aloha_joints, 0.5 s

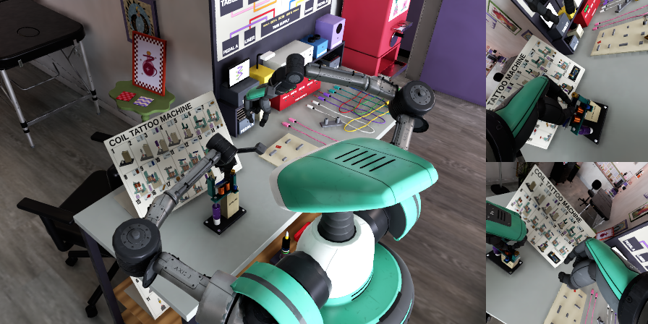R joints -21 113 52 112 100 -70 31, 472 -260 1198, 0 0 -100, 98 18 0, 10, tips 15 29 124, 15 65 126, 6 43 74, -10 40 66, -21 39 60. L joints 104 19 -86 101 72 -66 45, 466 -117 1082, 4 -3 -100, -74 67 -5, 1, tips 17 -36 124, 16 -58 126, 7 -45 63, -10 -43 56, -22 -42 51. Torso joints 275. Base. Camera -223 566 1950, 51 -56 -65, -74 -67 0
[1.811, 0.335, -1.503, 1.764, 1.251, -1.145, 0.794, 0.01, 0.017, -0.036, 0.124, 0.016, -0.058, 0.126, 0.007, -0.045, 0.063, -0.010, -0.043, 0.056, -0.022, -0.042, 0.051, -0.367, 1.981, 0.906, 1.954, 1.750, -1.227, 0.549, 0.11, 0.015, 0.029, 0.124, 0.015, 0.065, 0.126, 0.006, 0.043, 0.074, -0.010, 0.040, 0.066, -0.021, 0.039, 0.060, 0.275, 0.000, 0.000, 0.000]

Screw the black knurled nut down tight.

[1.786, 0.355, -1.480, 1.747, 1.316, -1.103, 0.626, 0.00, 0.014, -0.062, 0.112, 0.021, -0.030, 0.113, 0.007, -0.045, 0.062, -0.010, -0.043, 0.056, -0.022, -0.042, 0.051, -0.367, 1.982, 0.906, 1.955, 1.750, -1.226, 0.551, 0.11, 0.015, 0.029, 0.124, 0.016, 0.065, 0.126, 0.006, 0.043, 0.075, -0.010, 0.040, 0.066, -0.021, 0.039, 0.060, 0.275, 0.000, 0.000, 0.000]
